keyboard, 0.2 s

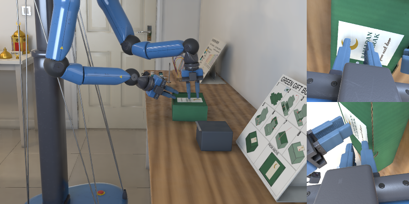R 104 404 1605, 86 40 32, -42 91 1, 15. L 193 409 1608, 11 99 0, -99 11 3, 28. Base. Camera 1304, 1 27 96, 100 -2 0

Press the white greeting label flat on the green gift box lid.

R> a19 r7 s15 z15 L> a13 r5 w1
